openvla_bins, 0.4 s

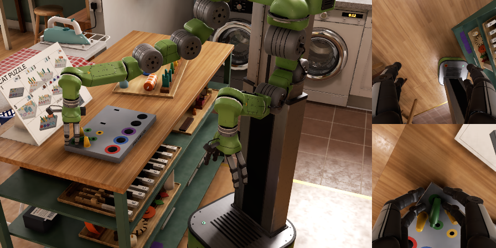R -445 55 1736, -12 86 50, -26 -51 82, 36, tips 18 -26 146, 18 26 147, -18 25 147, -18 -25 147. L 126 151 1444, 0 85 53, -59 -43 68, 126, tips 18 74 147, 18 -74 147, -18 -74 147, -18 74 147. Base. Camera 1016, 1 -85 -53

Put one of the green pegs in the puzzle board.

128 133 131 128 128 128 73 128 128 128 128 128 128 128 128 128 128 127 128 128 128 128 128 128 128 255 128 128 128 128 128 128 128 128 128 128 128 128 128 128 128
